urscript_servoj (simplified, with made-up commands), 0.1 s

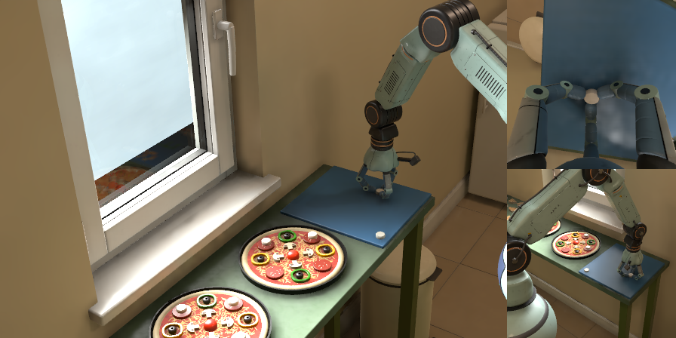R joints 26 46 99 6 28 -101, 444 -231 12, 0 0 -100, 34 94 0, 19, tips 0 -18 132, 16 9 132, -15 8 132. Torso joints 284. Base. Camera -81 1436 1097, 42 -76 -50, -89 -46 -5
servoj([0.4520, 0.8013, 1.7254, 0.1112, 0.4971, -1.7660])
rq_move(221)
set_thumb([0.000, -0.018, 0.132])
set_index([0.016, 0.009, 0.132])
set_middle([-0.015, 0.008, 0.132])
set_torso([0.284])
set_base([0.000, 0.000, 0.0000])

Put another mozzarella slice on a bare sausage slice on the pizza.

servoj([0.4444, 0.7626, 1.7441, 0.1053, 0.5163, -1.7521])
rq_move(247)
set_thumb([0.000, -0.016, 0.131])
set_index([0.011, 0.007, 0.130])
set_middle([-0.010, 0.007, 0.130])
set_base([0.000, 0.000, 0.0001])
